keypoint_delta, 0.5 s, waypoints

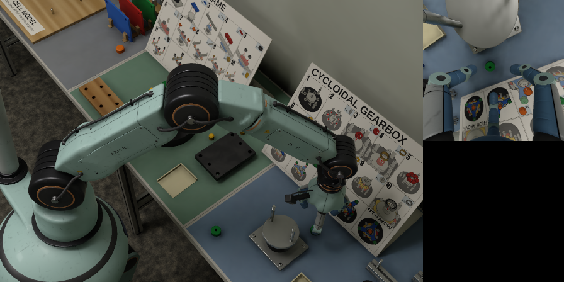R 261 1188 643, -1 100 0, 27 0 96, 67, tips 0 -42 146, 36 21 147, -36 21 147. Base. Camera 1265, 0 81 59, 100 0 0

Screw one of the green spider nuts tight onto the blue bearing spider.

R499511500503499505500499496t500500500i500500499m499500500 B500500500
